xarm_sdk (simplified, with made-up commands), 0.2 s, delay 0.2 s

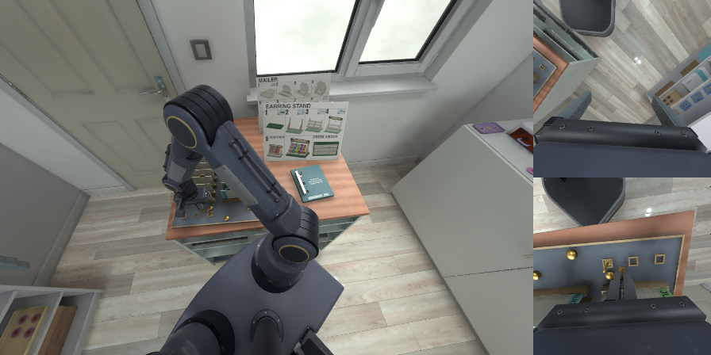R 443 -82 66, 0 0 -100, 66 76 0, 4. L 471 359 300, 0 0 -100, 0 100 0, 110. Base. Head -46 56. Camera 23 -50 756, 39 -40 -83, -72 -69 0
right.set_servo_cartesian([443.0, -81.8, 65.9, -179.9, 0.2, 139.1])
right.set_gripper_position(29)
left.set_servo_cartesian([471.2, 358.8, 300.3, -180.0, -0.1, -180.0])
left.set_gripper_position(850)
base.move(0.0, 0.0, 0.0)
head.move(-46.0, 55.9)

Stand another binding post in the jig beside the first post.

right.set_servo_cartesian([427.3, -104.3, 118.0, -180.0, 0.2, 140.1])
right.set_gripper_position(4)
left.set_servo_cartesian([471.2, 358.8, 300.3, -180.0, 0.0, -180.0])
base.move(0.2, 0.0, 0.0)
